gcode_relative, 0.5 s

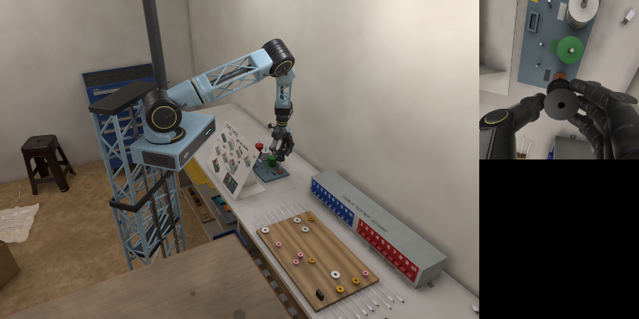R 388 620 153, -1 0 -100, 53 85 0, 43, tips 0 -31 175, 30 25 177, 0 36 179, -30 25 176. Base. Camera 758 -1016 1156, -30 79 -53, 94 34 -2

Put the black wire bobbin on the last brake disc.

G91 G1 X-0.3 Y-0.7 Z-41.3 A0.0 B0.0 C0.0 S28.7
